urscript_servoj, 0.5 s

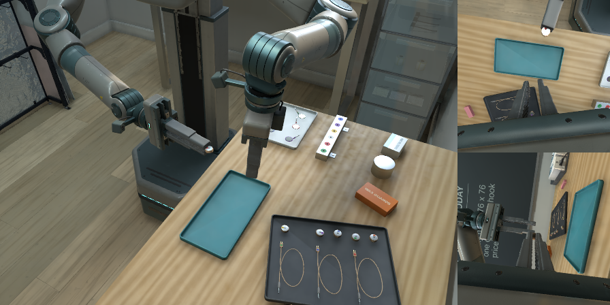R joints 65 -15 -100 59 64 15 96, 577 467 146, 17 99 0, 0 0 -100, 7. L joints 59 66 -45 80 78 -102 -66, 588 598 150, 1 -6 -100, -96 -28 1, 20. Torso joints 710. Camera 1120 831 721, -65 -36 -67, -48 88 0
servoj([1.1326, -0.2558, -1.7490, 1.0330, 1.1228, 0.2617, 1.6703]) # right
rq_move(242) # right
servoj([1.0241, 1.1488, -0.7809, 1.3977, 1.3590, -1.7823, -1.1453]) # left
rq_move(216) # left
set_torso([0.710])

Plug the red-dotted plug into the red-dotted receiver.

servoj([1.1330, -0.2554, -1.7499, 1.0331, 1.1225, 0.2634, 1.6717]) # right
rq_move(254) # right
servoj([1.0283, 1.1655, -0.7096, 1.0434, 1.3123, -1.6728, -0.8745]) # left
